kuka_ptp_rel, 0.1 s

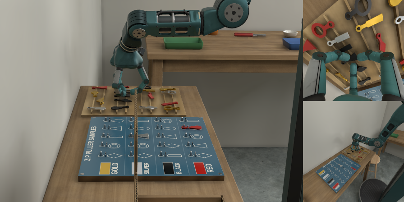R joints 0 11 77 -36 -70 -113, 478 -60 820, 0 0 -100, -50 87 0, 21, tips 0 -19 136, 16 9 137, -16 10 136. Torso joints 787. Base. Camera 461 1393 1302, -4 -94 -33, -100 4 2

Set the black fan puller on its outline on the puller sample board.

PTP_REL {A1 0.07, A2 0.17, A3 -0.55, A4 -0.06, A5 0.34, A6 0.18}
GRIP(21.7)
